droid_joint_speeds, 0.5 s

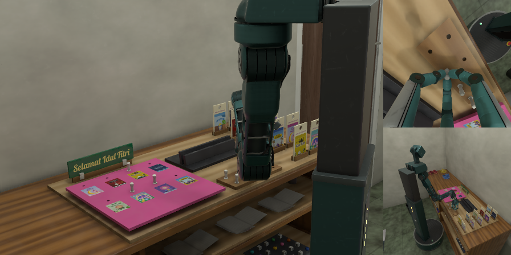R joints 64 16 110 -18 -90 -158, 235 -394 55, 0 0 -100, 4 100 0, 8, tips 0 -12 152, 11 6 152, -11 6 152. Torso joints 643. Base. Camera -239 1091 676, 40 -86 -30, -91 -41 -4

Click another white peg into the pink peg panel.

[-0.18, 0.09, 0.16, -0.08, -0.27, 0.01, 0.91, 0.000, 0.033, -0.021, -0.039, -0.022, -0.034, 0.038, -0.023, -0.033, 0.000, 0.000, 0.000, 0.000]
